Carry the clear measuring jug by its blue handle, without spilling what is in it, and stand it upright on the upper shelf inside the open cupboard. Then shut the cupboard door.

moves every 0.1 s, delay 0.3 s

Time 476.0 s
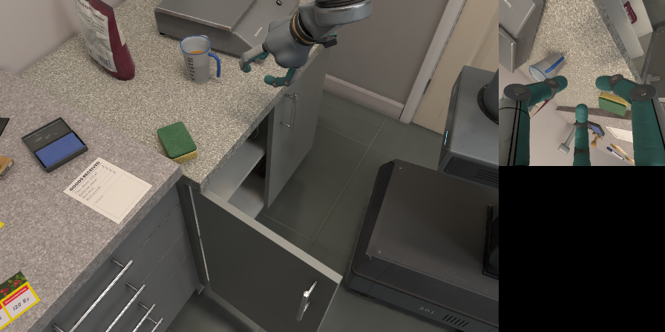C552 R507642419453581536477528407042t500470647i525514646m475514646e601547408

R482514529503494504500
R486512521503495503500
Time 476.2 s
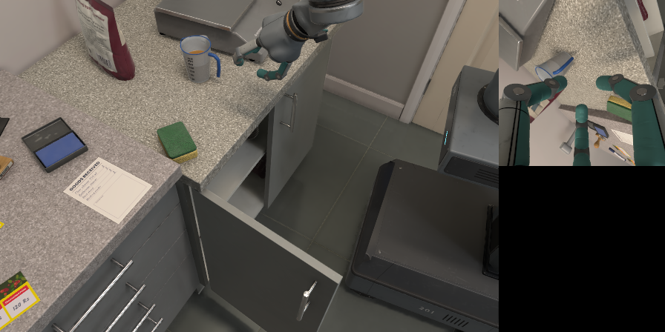C552 R503644426449578537479530407043t500470647i525515646m475514646e599549411

R491508513
R495504506501498501500
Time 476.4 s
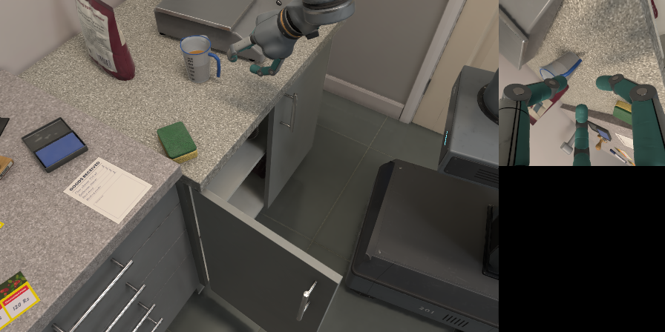C552 R500647431446576537481532407043t500470647i525515646m475514646e596550413

hold
hold
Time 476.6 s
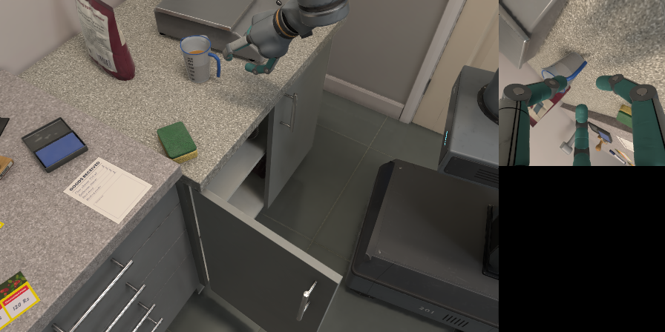C552 R498649435444575536483533407043t500470647i525515646m475514646e594552415

hold
R501499501
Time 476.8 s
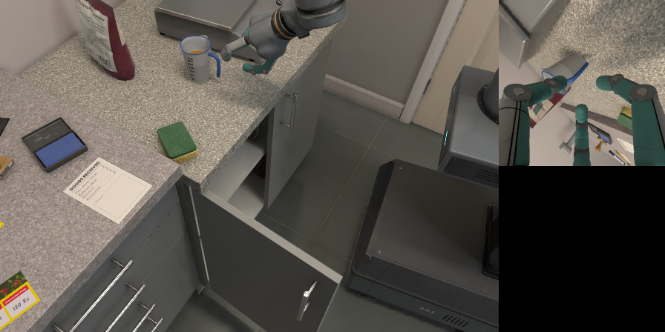C552 R497650435444574536484533407043t500470647i525515646m475514646e593553416

hold
R500500501t500505500i496498500m504498500
R497504503
R492511506500501500500t500505500i496498500
R484521511t500502499i497499499
